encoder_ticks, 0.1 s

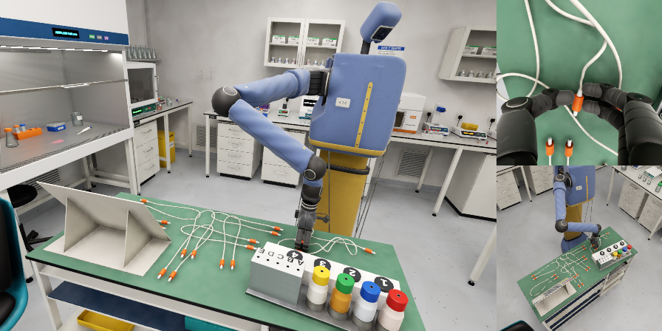R joints 84 28 -116 111 -65 -15 168, 609 -82 2, 0 1 -100, 100 5 0, 11, tips 0 -19 158, 15 13 160, -15 15 160. Torso joints 908. Base. Camera 1546 7 718, -86 -33 -38, -38 92 6
3006,2364,730,3312,1313,1877,3961,11,0,-19,158,15,13,160,-15,15,160,908,0,0,2048

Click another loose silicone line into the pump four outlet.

3008,2364,731,3315,1310,1878,3963,0,0,-6,152,15,4,155,-15,6,156,908,0,0,2048
